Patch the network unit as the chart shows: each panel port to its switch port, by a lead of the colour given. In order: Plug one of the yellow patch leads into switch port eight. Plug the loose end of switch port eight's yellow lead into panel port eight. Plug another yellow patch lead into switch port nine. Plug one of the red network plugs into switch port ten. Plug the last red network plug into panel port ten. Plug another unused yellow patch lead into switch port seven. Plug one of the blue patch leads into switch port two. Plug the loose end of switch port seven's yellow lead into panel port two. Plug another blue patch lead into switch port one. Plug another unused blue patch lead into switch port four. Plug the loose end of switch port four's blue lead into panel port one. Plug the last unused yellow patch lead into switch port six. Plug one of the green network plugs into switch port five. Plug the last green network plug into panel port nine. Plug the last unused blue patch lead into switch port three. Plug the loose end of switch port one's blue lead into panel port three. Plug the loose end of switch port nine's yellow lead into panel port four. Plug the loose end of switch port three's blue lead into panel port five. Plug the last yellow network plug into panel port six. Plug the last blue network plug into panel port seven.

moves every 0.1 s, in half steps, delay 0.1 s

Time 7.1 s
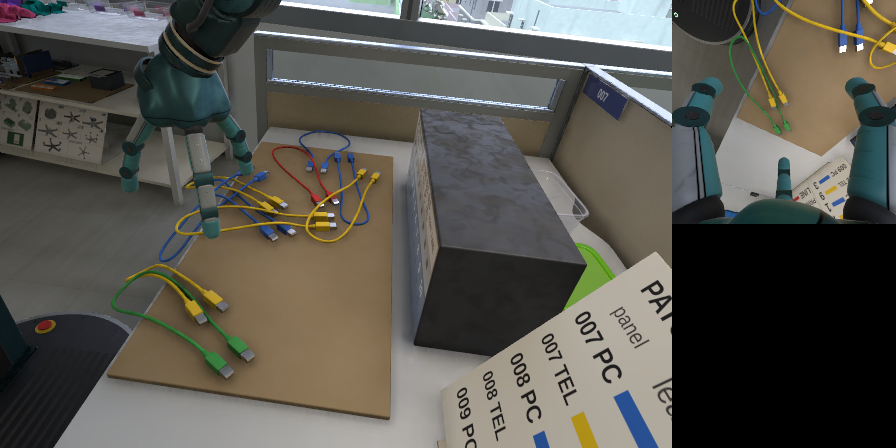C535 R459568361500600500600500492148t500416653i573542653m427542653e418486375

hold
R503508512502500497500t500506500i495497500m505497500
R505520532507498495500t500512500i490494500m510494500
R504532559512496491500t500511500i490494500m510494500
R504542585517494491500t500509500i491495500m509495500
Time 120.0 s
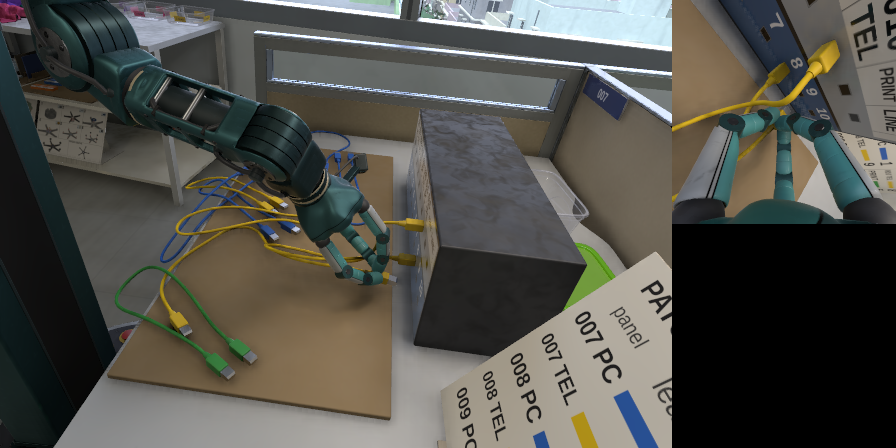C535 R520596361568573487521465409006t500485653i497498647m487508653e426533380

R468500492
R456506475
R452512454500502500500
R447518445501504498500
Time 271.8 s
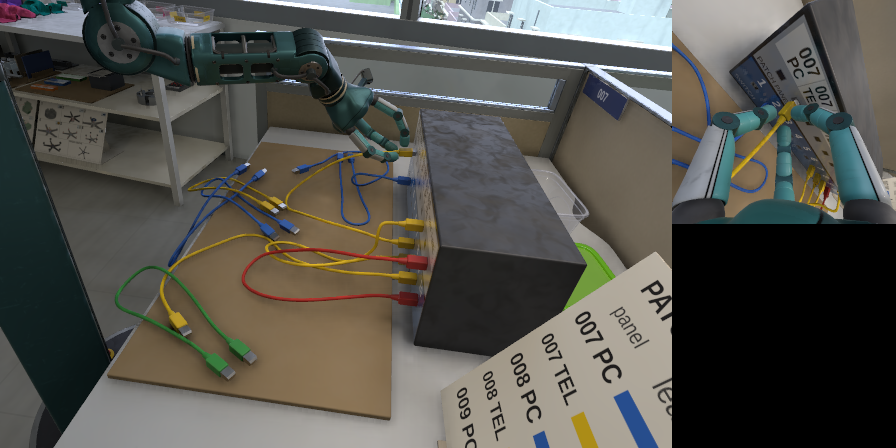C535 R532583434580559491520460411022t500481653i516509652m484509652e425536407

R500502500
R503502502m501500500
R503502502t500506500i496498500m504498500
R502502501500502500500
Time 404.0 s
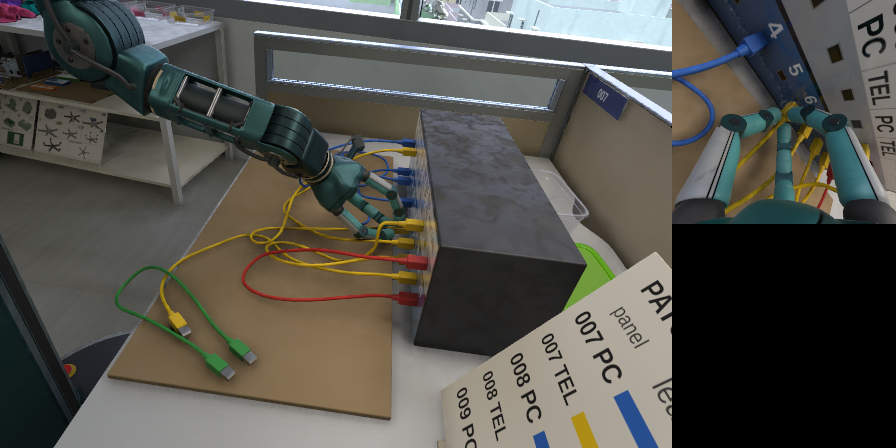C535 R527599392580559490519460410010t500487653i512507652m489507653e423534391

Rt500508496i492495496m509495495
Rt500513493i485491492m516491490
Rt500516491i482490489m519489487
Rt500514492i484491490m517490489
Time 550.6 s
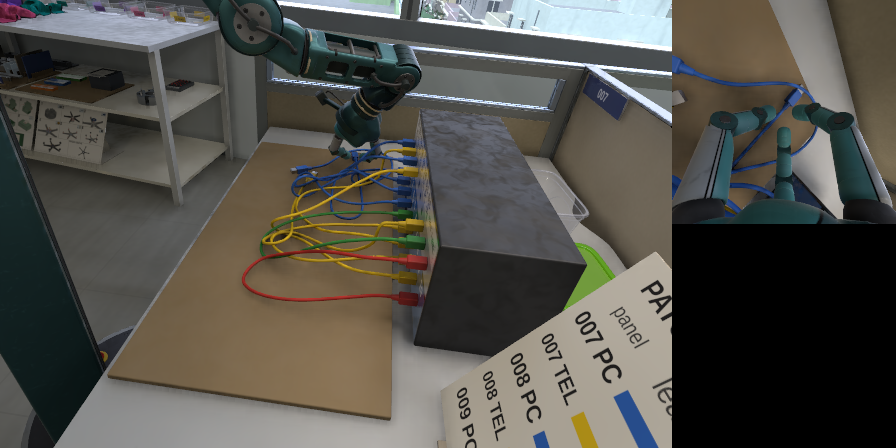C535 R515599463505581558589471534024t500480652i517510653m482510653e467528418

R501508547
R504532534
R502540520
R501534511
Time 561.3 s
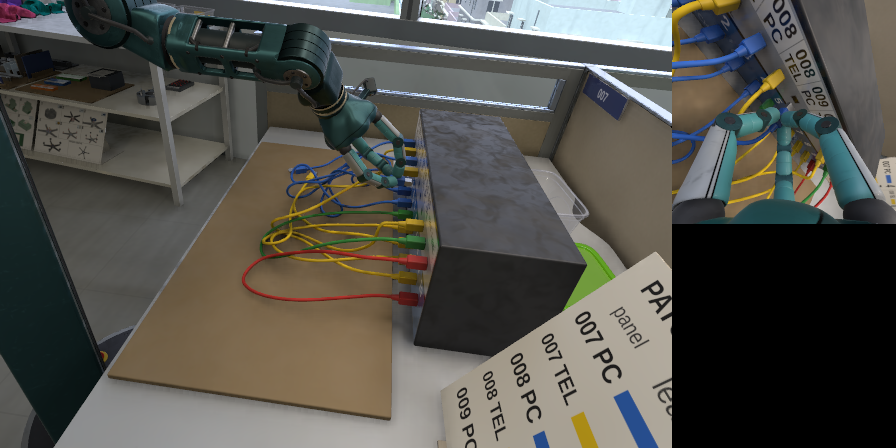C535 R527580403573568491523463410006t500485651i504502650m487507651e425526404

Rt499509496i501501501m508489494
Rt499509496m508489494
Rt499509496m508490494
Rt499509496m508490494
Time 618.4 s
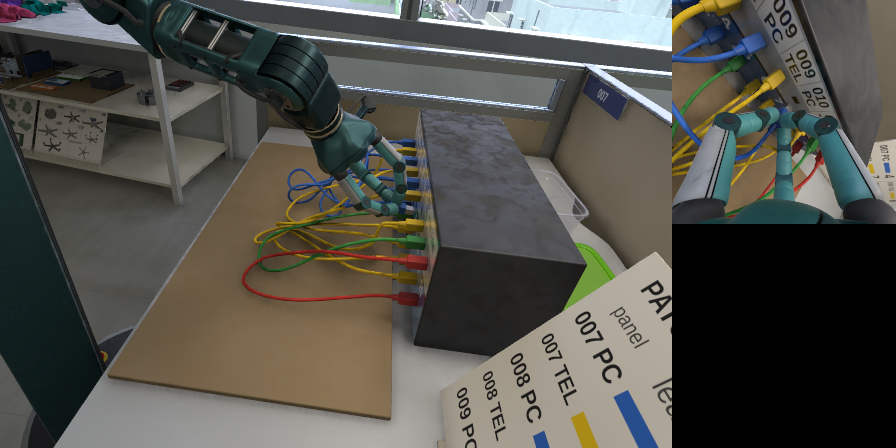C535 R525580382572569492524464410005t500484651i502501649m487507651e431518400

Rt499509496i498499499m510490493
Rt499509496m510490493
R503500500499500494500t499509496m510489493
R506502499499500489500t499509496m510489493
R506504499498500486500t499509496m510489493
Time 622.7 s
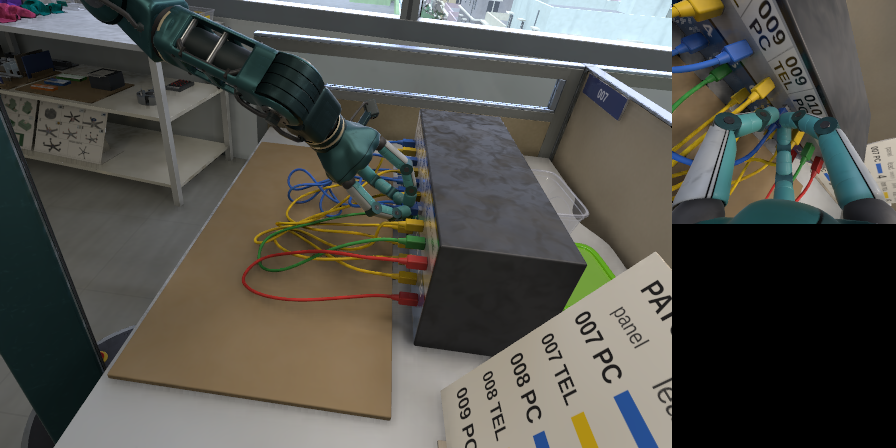C535 R529581381580560491519460410006t500484652i502501649m487507652e431518399

R490510503t500499499i503502500m498501499
R488512503t500501499i501500500m500500499
R486512502t500499500i501500500m499500500
R486512502498498499500i498499499
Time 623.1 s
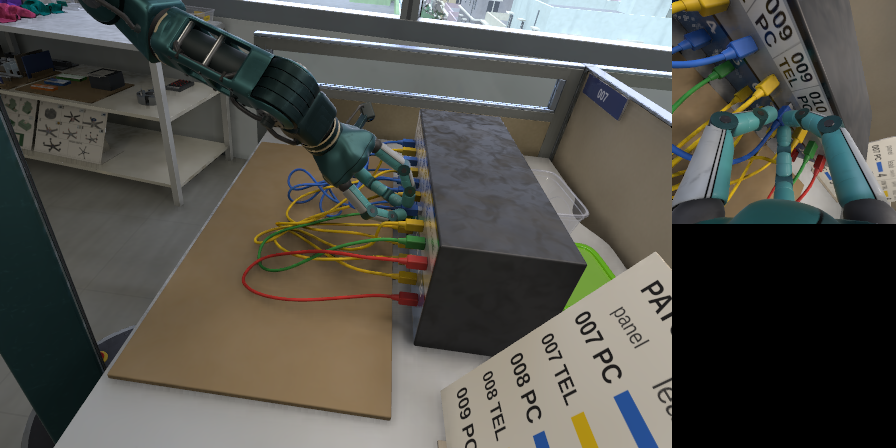C535 R528582382580559490519459411012t500482651i507504650m485508651e430518400

R490510503t500500501m501500500
Rt500502500i494497497
Rt500503500i493496496
Rt500501501i501500500m500500501
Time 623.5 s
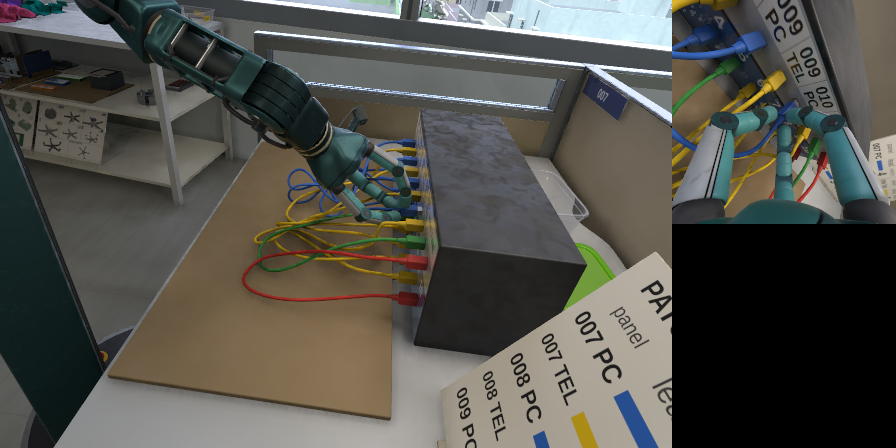C535 R526583382581558490519458411013t500483651i510506651m486508651e429518400

Rt500502501i502501501m502499501
Rt500503501m502499501
Rt500504501i501501501m503498501
Rt500505500m504498500
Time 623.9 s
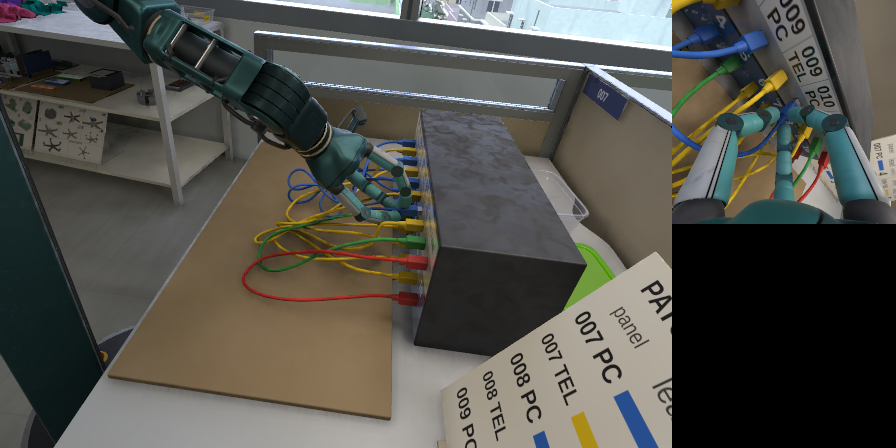C535 R526583382581558490519459411012t500486652i512507652m487507652e429518400

Rt500505500m504497500
Rt500501500m505497500
Rt500504498i494496497m505497497
Rt500511494i486492493m513493492
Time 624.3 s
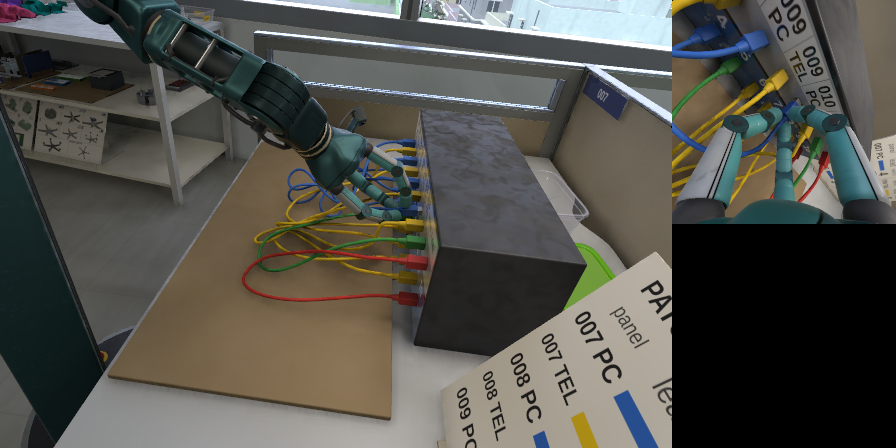C535 R526584382581558490519459411009t500488653i513508653m490506654e429518400

Rt500516491i480489488m519489487
hold
hold
Rt500515492
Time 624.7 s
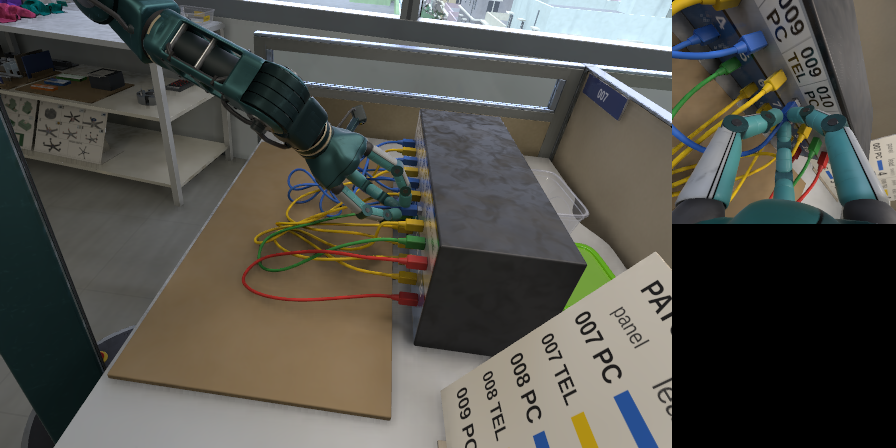C535 R526583382581558490519459411007t500489652i512507652m491505653e428518400

hold
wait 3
R503500500
R506498499
R510498500
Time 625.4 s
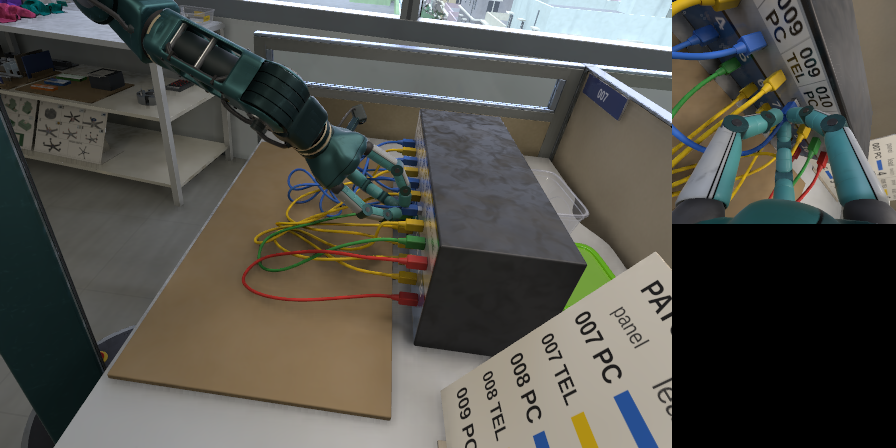C535 R526583382581558490519459411006t500490652i511506652m491505653e428518401

R514498498
R517498498
R520498498
R524498496
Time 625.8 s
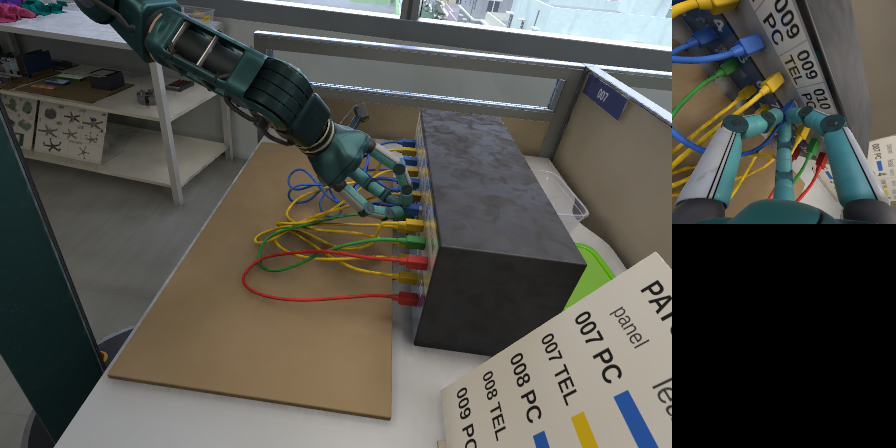C535 R526582382580559491519459411006t500489652i510506652m491505652e429518400

R525498494
hold
hold
hold
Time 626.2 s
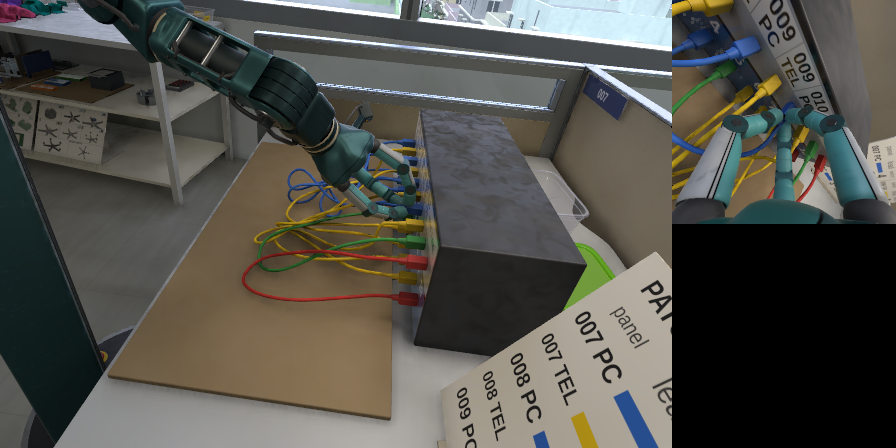C535 R528582382580559491520459411005t500489652i510506651m490506652e430518400

R510500497
R504502498
R501504498
R500504500i484491490m518490488
Rt500510495i489493494m513493492
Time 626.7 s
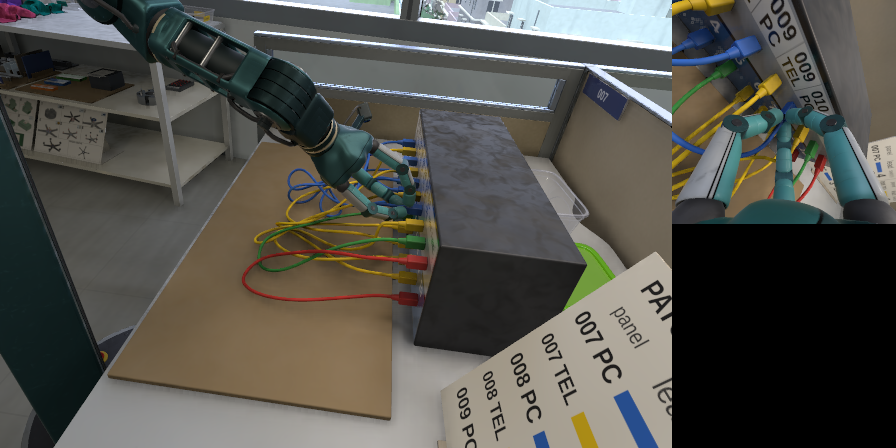C535 R528582382581558490519459411005t500489652i510506651m491505653e430518400

R500502500t500500498i498499498m502499497
Rt500494500i505503501m495503500
Rt500493500i506503501m494503500
Rt500493501i506504502m494503501
R500500500t500497500m497502500
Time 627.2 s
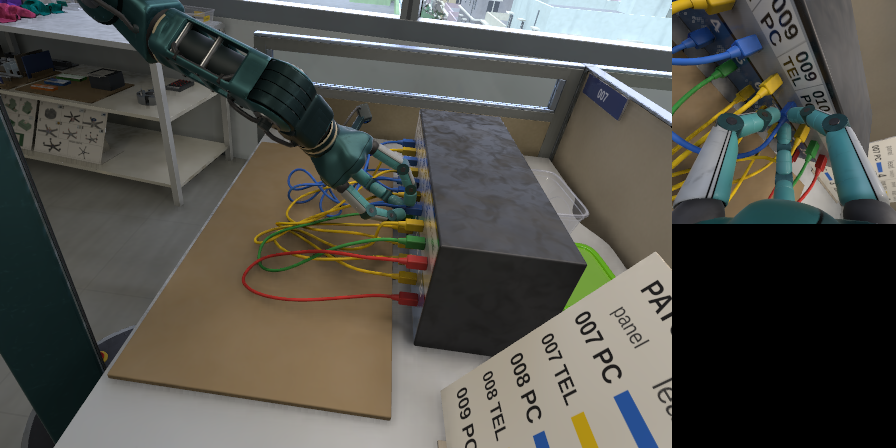C535 R528583382581558490519459411014t500484652i513508652m487507652e430518400

Ri501500500
Rt500501500
R497498500
R493496499t500498500i502501500m498501500
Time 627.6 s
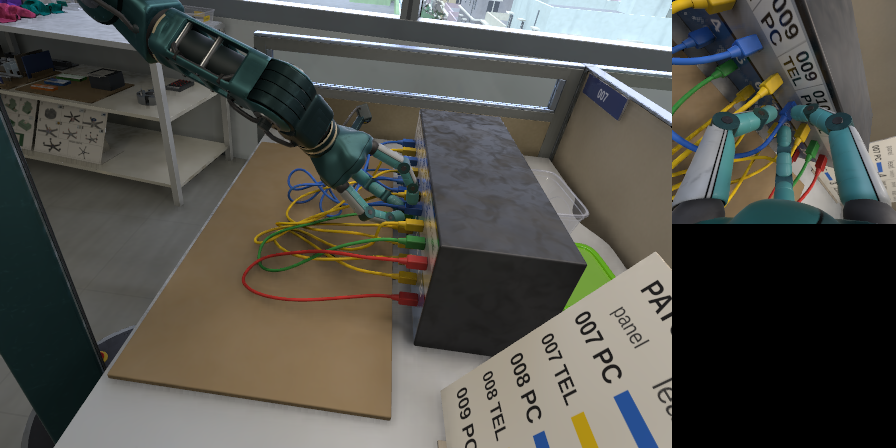C535 R527582382581558490519459411020t500482652i516509653m484509652e430518400

R484490500
R478480503
R471462505
R471446505
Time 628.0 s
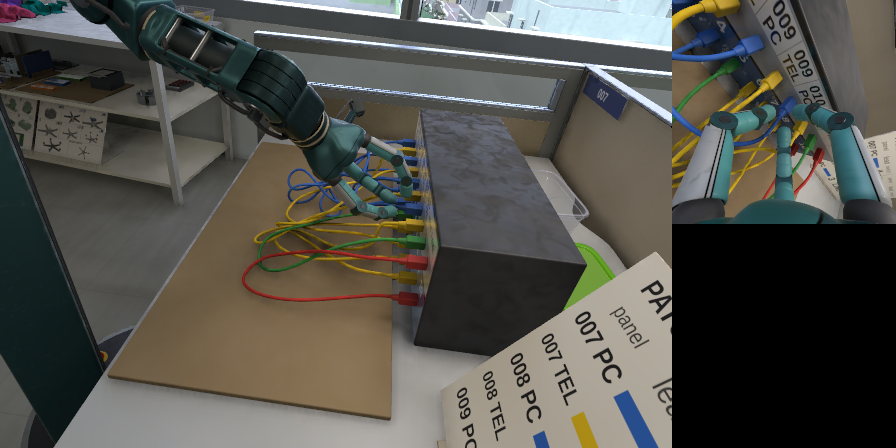C535 R524579382580559490519459411024t500480652i518510653m483510652e426518402

R476452504
R486466502
R494482501
R500492500
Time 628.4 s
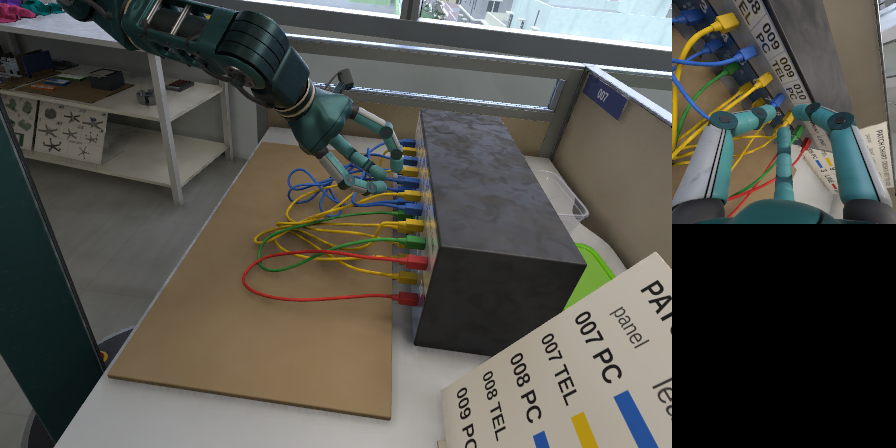C535 R519570383580559490519459411024t500480652i518510653m482510652e420519405

hold
hold
hold
R497480495t500497500i503501500m497502500
R492464484t500492500i506504500m493504500
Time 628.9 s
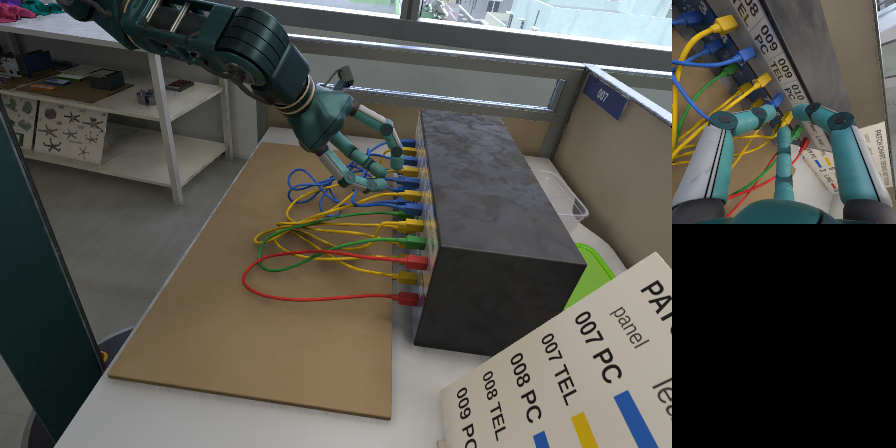C535 R519570383580559490519459411024t500480652i518510653m482510652e420519405

R480458461t500493500
R467462438
R460464425
R458466424
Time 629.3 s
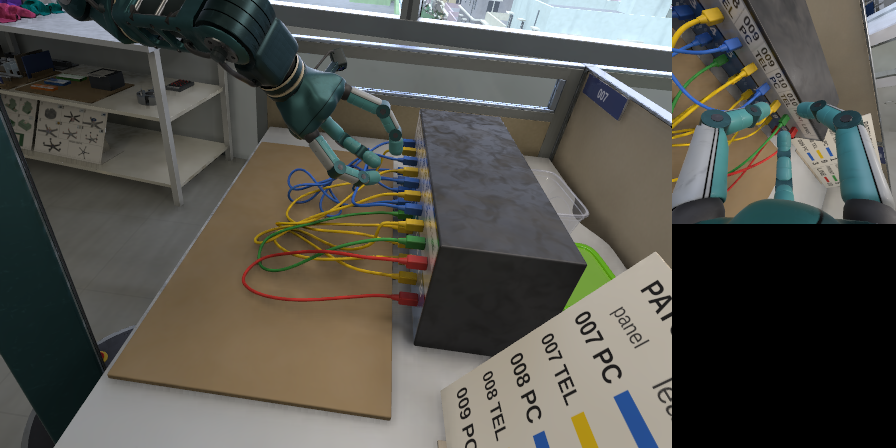C535 R515561375581558491519459411038t500472652i523514653m476514652e420519405

R464472436
R473480453
R482488471
R491494483
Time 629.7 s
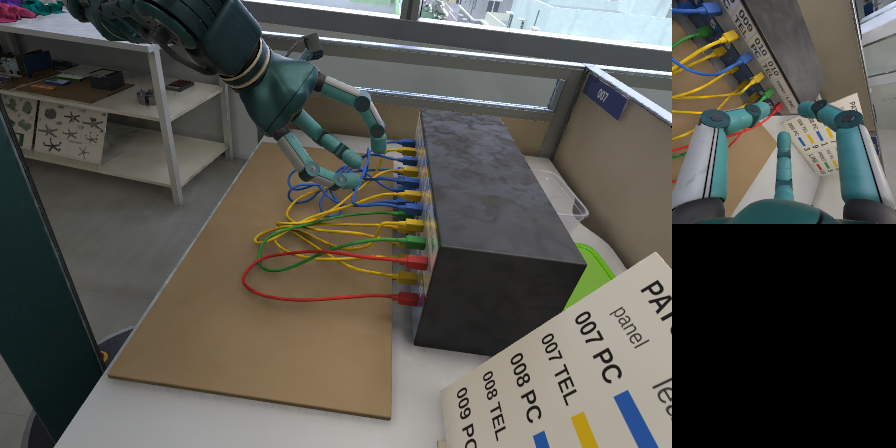C535 R508555361581558491520459411039t500472652i524514653m476514652e423518402

hold
hold
hold
hold
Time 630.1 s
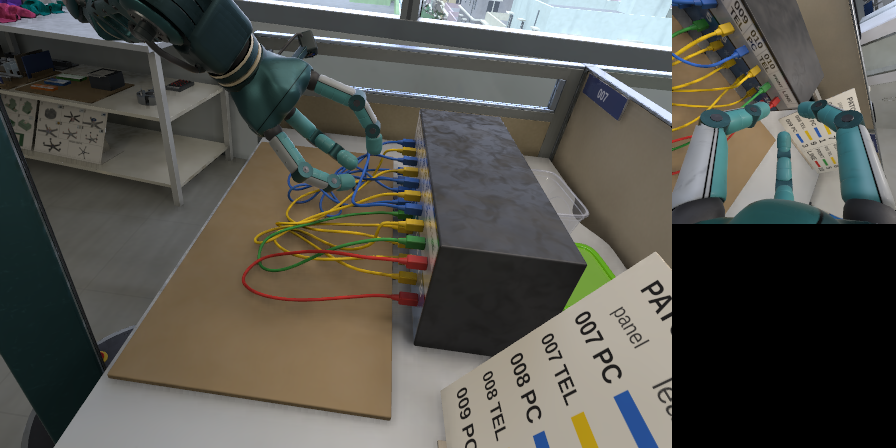C535 R506555359581558491519459411039t500472652i524514653m476514652e423518401

hold
hold
hold
hold
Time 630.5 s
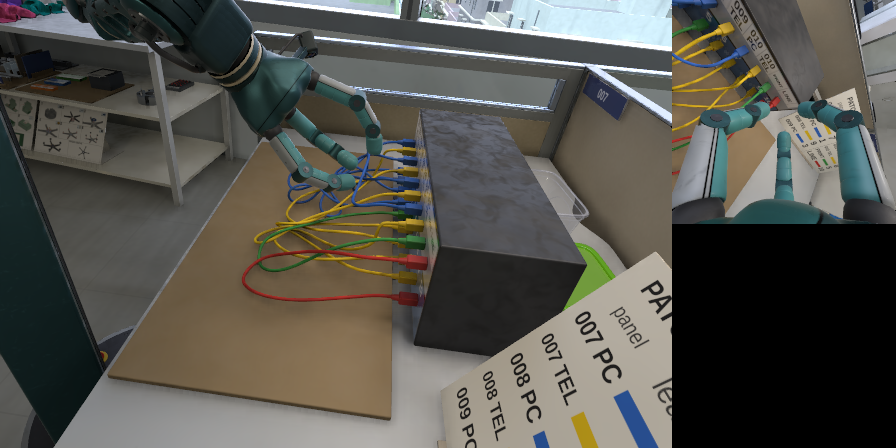C535 R507555359581558490519459411039t500472652i524514653m476514652e423518401

hold
hold
hold
hold
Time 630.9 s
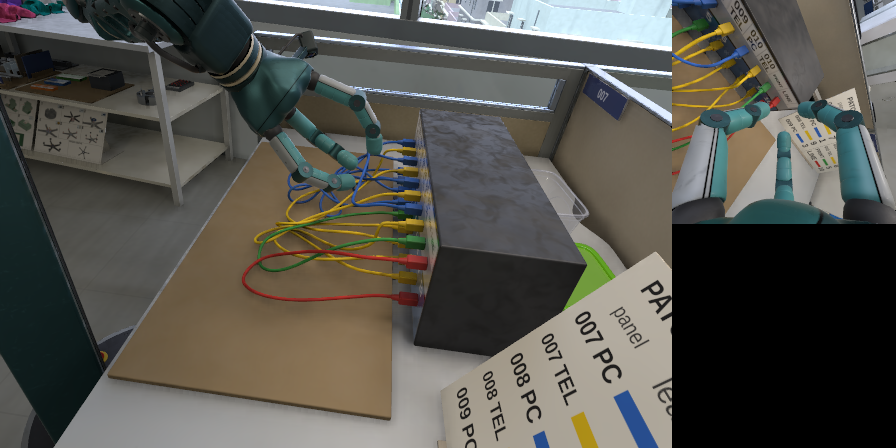C535 R507555359581558490519459411039t500472652i524514653m476514652e423518401

done
